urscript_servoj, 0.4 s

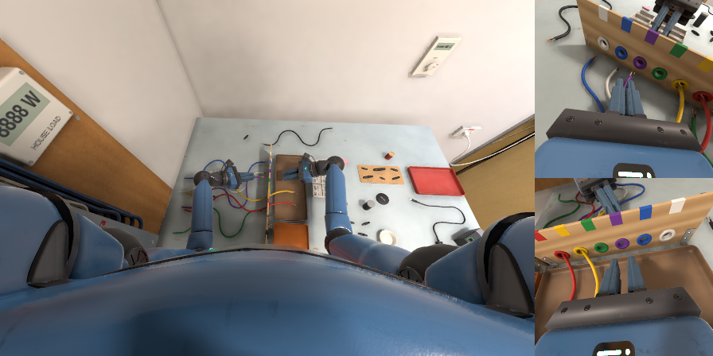R joints 5 11 80 59 -95 88, 501 -63 58, 1 86 -52, 100 -1 0, 16. L joints 11 -2 92 61 -78 97, 495 102 46, 37 -80 -48, -91 -42 1, 6. Torso joints 671. Base. Camera 95 3 798, 47 2 -88, 5 -100 0
servoj([0.0901, 0.1837, 1.4033, 1.0276, -1.6495, 1.5388]) # right
rq_move(210) # right
servoj([0.1918, -0.0418, 1.6105, 1.0603, -1.3609, 1.6906]) # left
rq_move(238) # left
set_torso([0.671])
set_base([0.000, 0.000, 0.0000])

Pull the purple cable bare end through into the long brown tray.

servoj([0.1274, -0.0551, 1.6332, 1.0503, -1.3100, 1.7316]) # left
rq_move(255) # left
set_base([0.000, 0.000, -0.0002])
